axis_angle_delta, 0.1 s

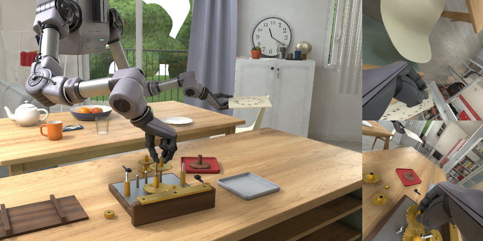R 514 -480 952, 1 5 -100, 70 71 4, 6, tips 14 36 124, 21 57 125, 5 57 125, -12 42 56, -28 40 51. L 626 349 998, 86 46 22, -19 -11 97, 0, tips 15 -40 124, 21 -52 125, 5 -53 125, -11 -54 121, -29 -53 108. Base. Camera 797 -1425 1301, -22 95 -23, 97 24 2

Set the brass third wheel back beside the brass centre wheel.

right position: 0.0 0.0 -0.6; gripper: 0.0; thumb: 0.2 1.4 -0.5; index: -0.1 -0.8 -0.3; middle: 0.0 -0.6 -0.3; ring: 0.0 0.0 0.0; little: 0.0 0.0 0.0
left position: 0.0 0.0 0.1; rotation: -0.61 -0.79 0.00 0.4; thumb: 1.1 -4.9 -3.6; index: -0.3 2.9 -1.7; middle: 0.0 1.3 -0.7; ring: 0.0 0.6 -0.2; little: -0.1 0.1 0.0
base: 0.0 0.0 0.0
